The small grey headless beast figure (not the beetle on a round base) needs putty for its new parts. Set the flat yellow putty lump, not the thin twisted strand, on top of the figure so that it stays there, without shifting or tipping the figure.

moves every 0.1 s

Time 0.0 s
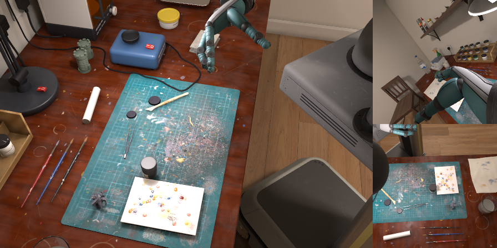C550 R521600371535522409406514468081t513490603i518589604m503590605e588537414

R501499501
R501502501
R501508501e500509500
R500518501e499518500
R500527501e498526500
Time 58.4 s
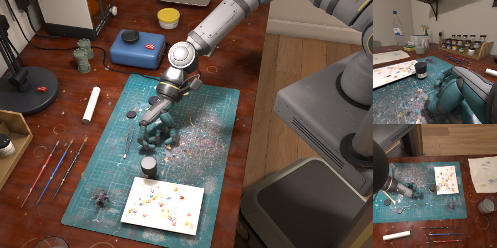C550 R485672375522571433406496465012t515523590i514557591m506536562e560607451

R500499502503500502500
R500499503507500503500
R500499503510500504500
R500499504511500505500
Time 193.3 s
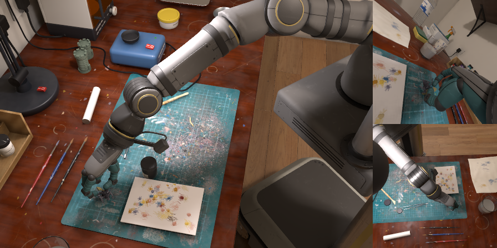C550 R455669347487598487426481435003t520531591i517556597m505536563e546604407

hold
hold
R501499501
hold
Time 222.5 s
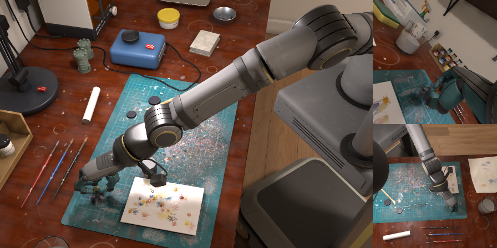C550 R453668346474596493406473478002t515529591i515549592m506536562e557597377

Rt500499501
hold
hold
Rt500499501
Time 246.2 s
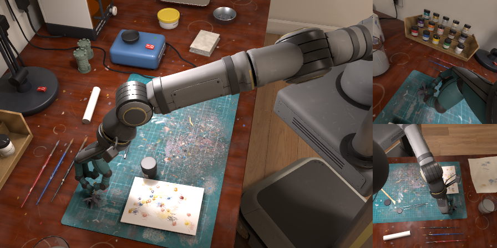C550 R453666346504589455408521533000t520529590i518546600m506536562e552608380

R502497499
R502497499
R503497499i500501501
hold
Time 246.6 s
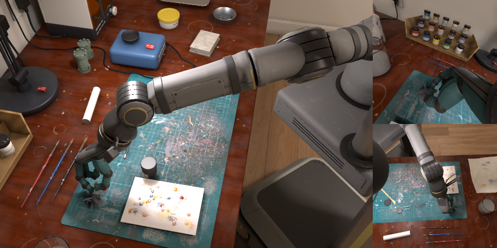C550 R454665346504589455408521533000t520529590i518547601m506536562e553608379

R503498499i500501501
R502498500i500501501
Ri500501501
Ri500502501
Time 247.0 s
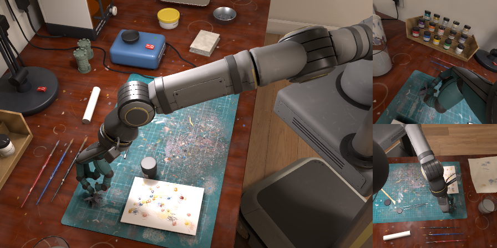C550 R454665345504589455408521533001t520529590i518549602m506536562e553607379

hold
hold
Ri500501501
hold
Ri500501501
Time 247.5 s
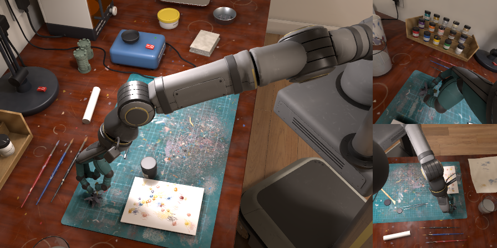C550 R454665345504589455408521533002t520529590i518551603m506536562e553607379

R500500501i500501501
Ri500502501
hold
R501500501i500502501
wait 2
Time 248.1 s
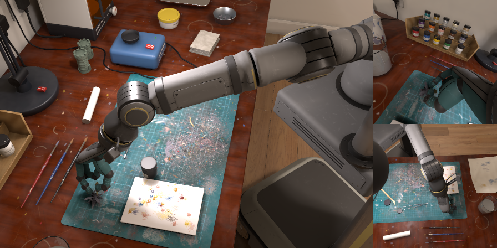C550 R454665345504589455408521533004t520529590i518554605m506536562e553607379

hold
R501499501
R502499502
hold
R503499502
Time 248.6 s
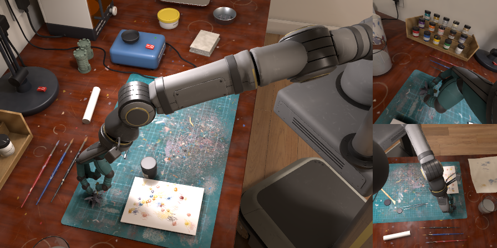C550 R454665346504589455408521533004t520529590i518554605m506536562e553606378

R502500501
R502500501
hold
R501501501
hold
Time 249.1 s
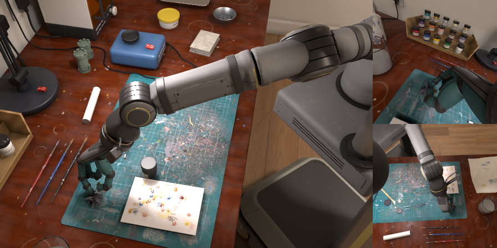C550 R455665346504589455408521533004t520529590i518554605m506536562e554606378

hold
hold
hold
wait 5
R500500501
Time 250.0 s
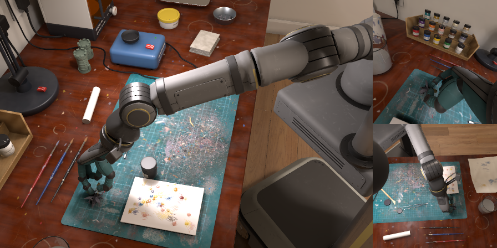C550 R455666346504589455408521533004t520529590i518554605m506536562e554606378

hold
hold
R501500501
hold
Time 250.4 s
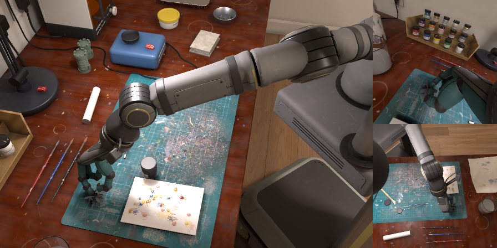C550 R455666346504589455408521533004t520529590i518554605m506536562e554606378

R501500501i500501500
hold
hold
hold
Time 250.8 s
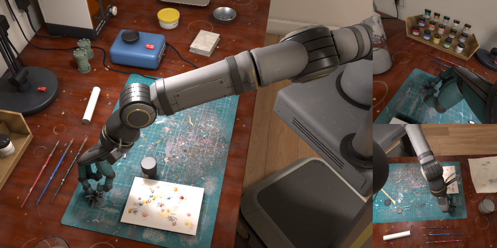C550 R455666346504589455408521533004t520529590i518555605m506536562e554606378

hold
hold
hold
R501500501
hold
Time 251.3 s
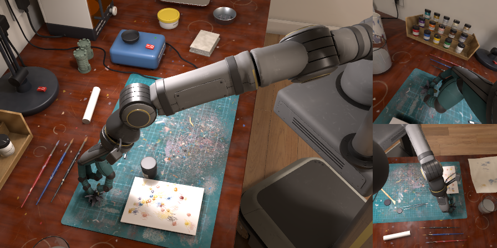C550 R455666346504589455408521533004t520529590i518555605m506536562e554606378

hold
hold
R500498501i499499500
hold
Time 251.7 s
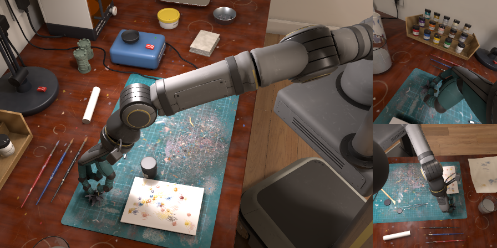C550 R455666346504589455408521533004t520529590i518555605m506536562e554606378

R500497501
R501497501
R501496502
Ri501500500
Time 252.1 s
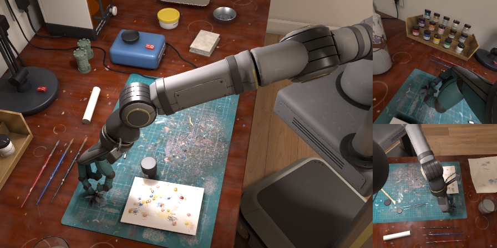C550 R455666346504589455408521533004t520529590i517554605m506536562e554606378

R502497503
hold
R503499503
hold
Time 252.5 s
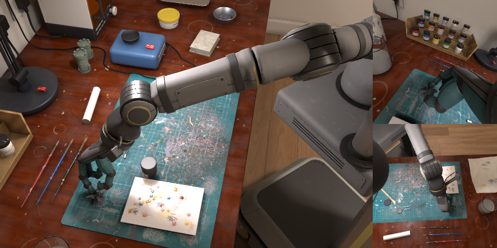C550 R455665346504589455408521533004t520529590i518554605m506536562e554605378

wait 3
Ri500498500
hold
Ri500498500
Ri500498500
Ri500498500
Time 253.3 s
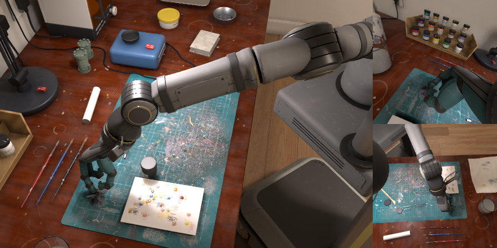C550 R455665346504589455408521533002t520529590i518551605m506536562e554604377

Ri500498500
Ri500498500
Ri500498500
Ri500498500
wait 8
R500500501
R500501501
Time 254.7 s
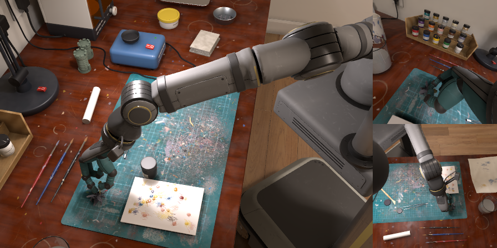C550 R455665346504589455408521533000t520529590i518548605m506536562e554604377

hold
R501501501
R501501501
hold
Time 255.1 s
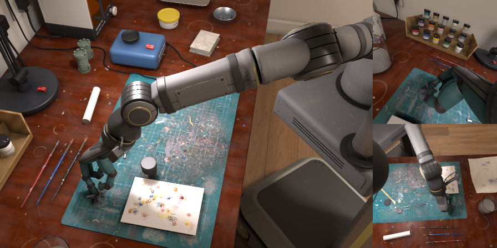C550 R455666346504589455408521533000t520529590i518548605m506536562e554604378

hold
hold
hold
R501500501
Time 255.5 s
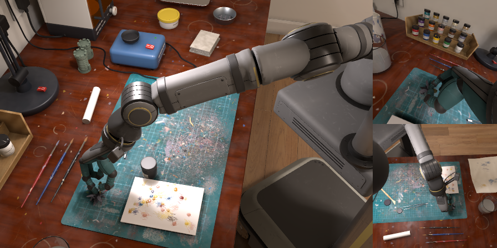C550 R455666346504589455408521533000t520529590i518548605m506536562e554605377

hold
hold
Ri499500500
R500500501
hold
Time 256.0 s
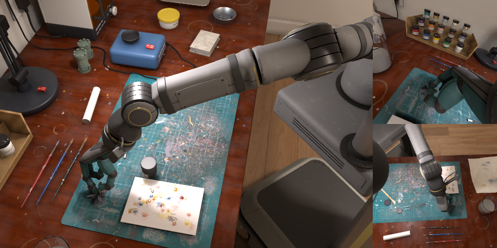C550 R455666346504589454408521533000t520529590i517547605m506536562e554604377

hold
Ri500501500
Ri501502501
R501500501i501503501
Ri501503501
Rt503500500i501504501
hold
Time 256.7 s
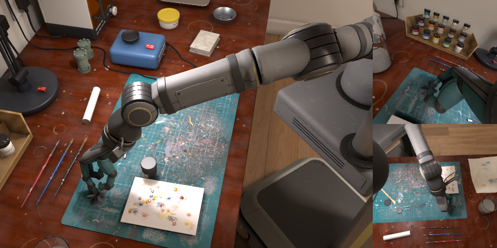C550 R455666346504589455408521533000t521529590i518548605m506536562e554605377

hold
Rt502500501
Rt502500501
Rt502500500
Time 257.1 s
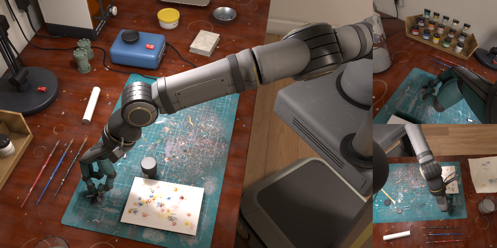C550 R455666346504589455408521533001t524529591i519548606m506536562e554605377

hold
Rt502500500
Rt502500500
hold
Rt502500500
hold
hold
Rt502500500
Rt502500499
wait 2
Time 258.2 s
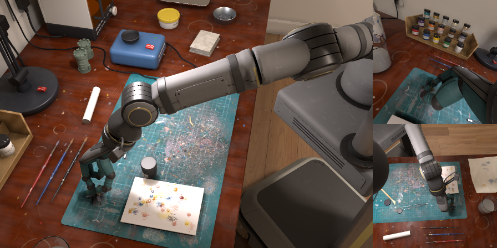C550 R455666346504589455408521533001t530529590i519548606m506536562e554605377

Rt502500500
hold
hold
Rt501500500
hold
Rt501500500
hold
hold
Rt501500499
hold
hold
Rt501500500
Rt502500500
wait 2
Rt501500500
hold
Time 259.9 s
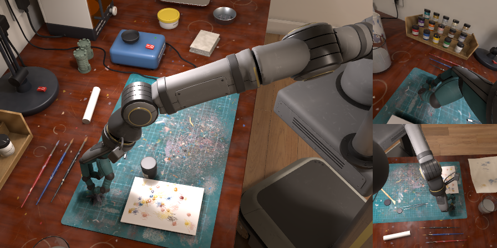C550 R455666346504589455408521533001t536529589i519548606m506536562e554605377

Rt501500500
hold
hold
Rt501500499
hold
hold
Rt501500500
hold
Rt502500500
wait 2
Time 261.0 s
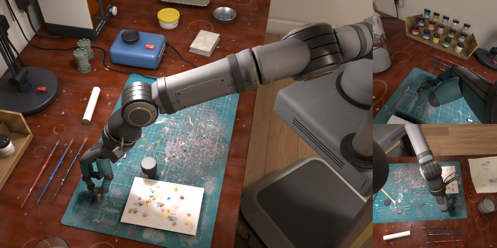C550 R455666346504589455408521533001t539529588i519548606m506536562e554605377

hold
Rt501500500
Rt501500499
hold
Rt501500499
Rt501500500
hold
Rt502500500
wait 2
Rt501500499
hold
Rt501500499
hold
Rt501500500
Rt501500500
hold
Rt501501500
hold
Rt501500499
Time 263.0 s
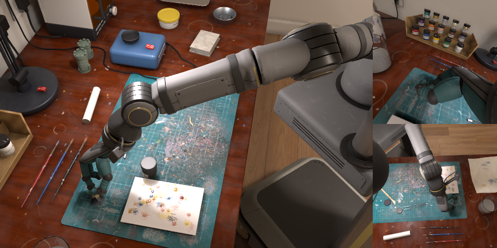C550 R455666346504589455408521533001t544529586i519548606m506536562e554605377

Rt501500499
hold
Rt501500500
Rt501500500
hold
Rt501500499
Rt501500499
Rt501500499
Rt502500500
Rt502500500
Rt502500500
Rt501501499
Rt501501499
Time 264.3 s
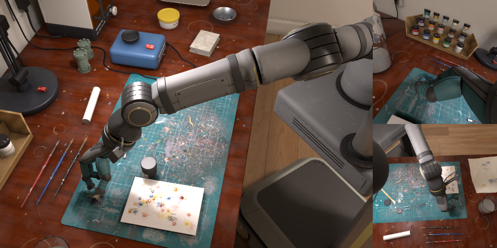C550 R455666346504589455408521533000t549529584i519548606m506536562e554605377

Rt502501499
Rt502500499
Rt502500499
Rt502500498
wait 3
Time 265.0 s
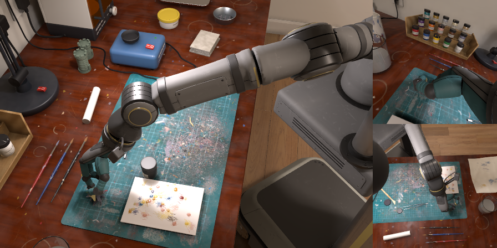C550 R455666346504589455408521533000t552530582i519548606m506536562e554605377

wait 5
R500499501
R500498501
R501497501
R501496501i500503501
R501494501
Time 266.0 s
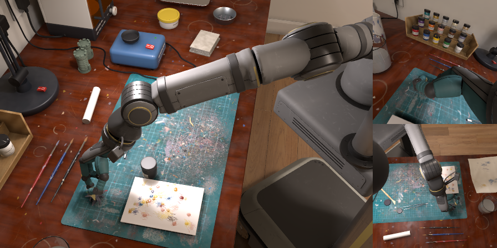C550 R456666346504589455408521533001t552530581i519551606m506536562e554604377

R501493502
R500492502
R500492501
R500493501
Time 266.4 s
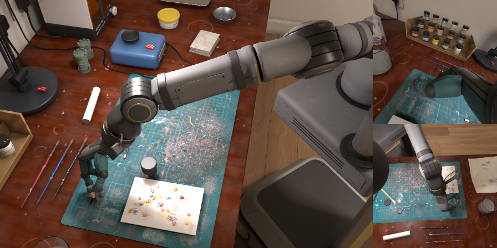C550 R455664347504589455408521533002t552530581i519552607m506536562e555603378

hold
hold
hold
hold
R501496501503498501500
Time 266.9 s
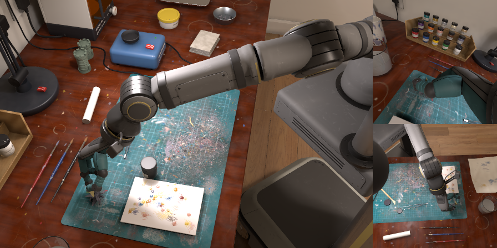C550 R455663347504589455408521533002t552530581i519552607m506536562e555603378

R500494502505495501500
R499491503507493502500
R498491504508491502500
R497491506509491502500
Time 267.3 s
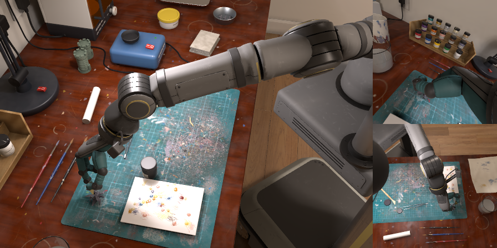C550 R455661347506592462405517528002t552530581i519552607m506536562e554603378

R497491506509491502500
R496492508509491503500
R496494509508491503500
R496496509508490503500
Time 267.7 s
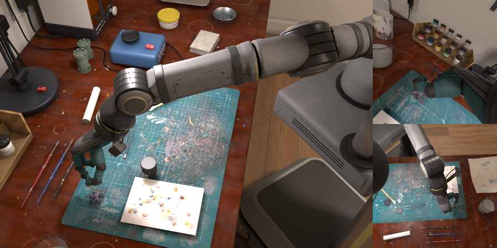C550 R454659350506596472403512520002t552530581i519552607m506536562e553605379

R497497508508490503500
R497498507508490504500
R498499506508491504500
R498499506508490505500
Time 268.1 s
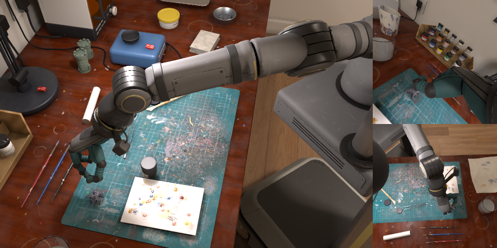C550 R453658352505598480401508511002t552530581i519552607m506536562e553605380

R499500505508490505500
R499500504508490505500
R500499502507491505500
R500499502505493503500
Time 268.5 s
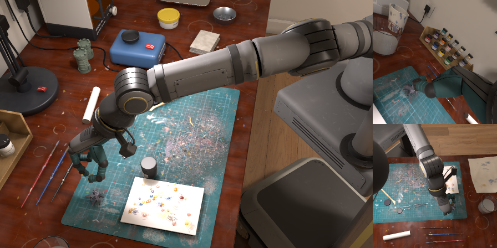C550 R452659353502599490400502500002t552530581i519552607m506536562e554604379

R500499501503496502500
hold
hold
R501499501
hold
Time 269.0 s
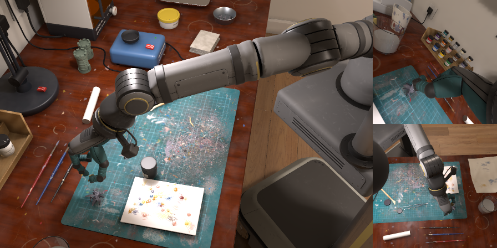C550 R452659353501600492400500497002t552530581i519552607m506536562e554603379

hold
Ri499502500
hold
Ri499502500
Ri499502500
Ri499502500
Ri500502500
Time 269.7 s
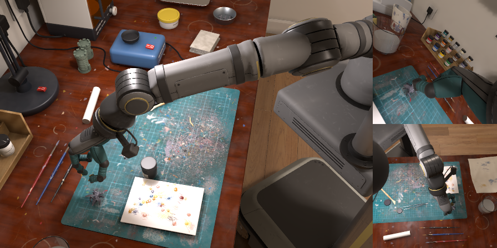C550 R452659353501600492400500497004t552530581i517555607m506536562e554603379

Ri500502500
Ri500502500
Ri500502500
Ri500502500
Rt499500501i500502500
Ri500502500
Rt499500501i500502500
Rt498500501i500502500
Rt498500501i500502500
Rt497500502i500502500
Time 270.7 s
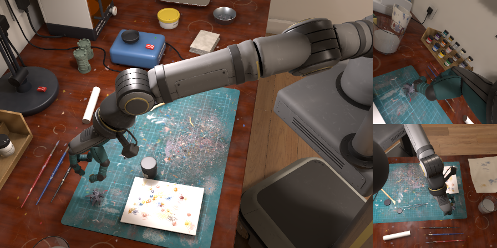C550 R452659353501600492400500497006t550530583i517561607m506536562e554603379

Rt497500502i500502500
Rt497500502i500502500
Rt496499502i500502500
Rt496499501
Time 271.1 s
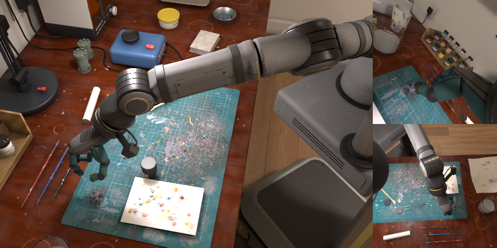C550 R452659353501600492400500497008t546530585i517563607m506536562e554603379

Rt496499501i500502499
Rt496500501
Rt496500502i500502500
Rt496500502i500503500
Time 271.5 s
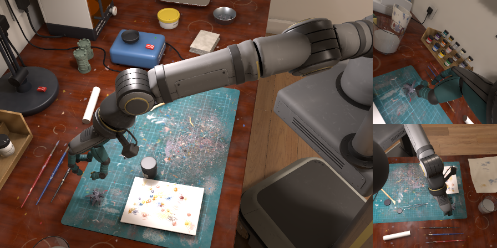C550 R452659353501600492400500497009t541529587i517565606m506536562e554603379

Rt496500502i500503500
Rt496500501
Rt495500501i500503500
hold
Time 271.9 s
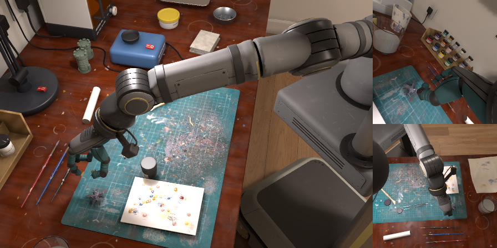C550 R452659353501600492400500497011t536529589i517568606m506536562e554603379

Rt495500501i500503500
Rt495500501
Ri500502500
Rt495500500i500502499
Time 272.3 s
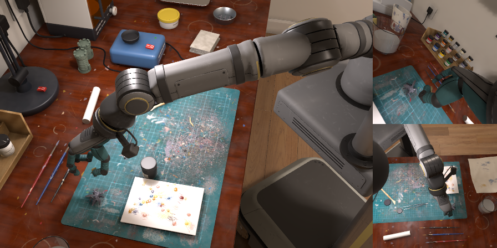C550 R452659353501600492400500497013t530529590i517571606m506536562e554603379

Rt495500500
hold
Rt496500501
Rt496500501
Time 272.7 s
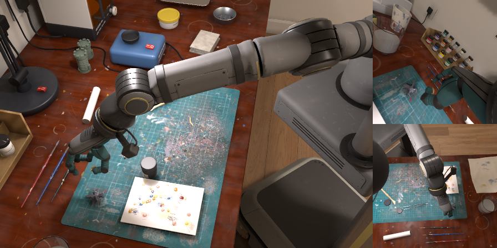C550 R452659353501600492400500497013t525529590i517573605m506536562e554603379

Rt496501500
Rt496501500
hold
hold
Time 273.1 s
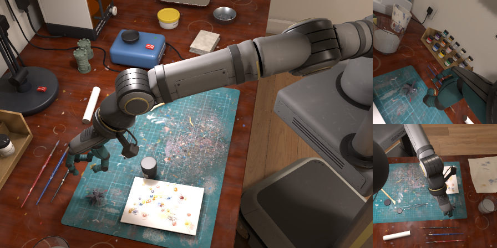C550 R452659353501600492400500497013t521529591i517573605m506536562e554603379

hold
R500499501501493501500
R500499501502487503500
R500499502502481504500
R501499502502479504500
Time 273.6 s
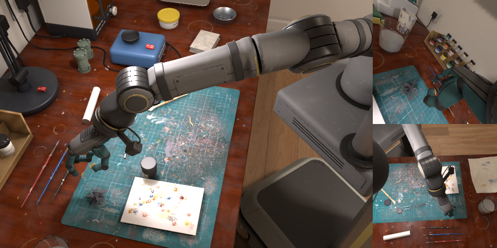C550 R452659353499600493401499487012t520530591i517573605m506536562e554602380

R501499502502478504500e497494510
R501499501502478504500
R501499502502478505500
R501499502501478505500
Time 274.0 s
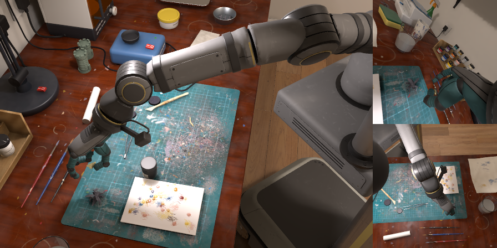C550 R452659354497600495407495463012t520530591i517573605m506536562e553600383

R501500502501478505500
R501500501501477505500
R502499501501477505500
R502499502500477505500
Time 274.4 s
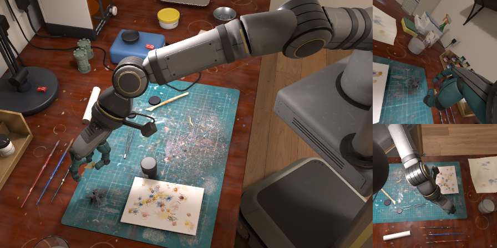C550 R452659354492600496419491442012t520530591i517573605m506536562e551599389

R502499502500478505500
R502500502499478505500
R502500502499478505500
R503500502499477505500
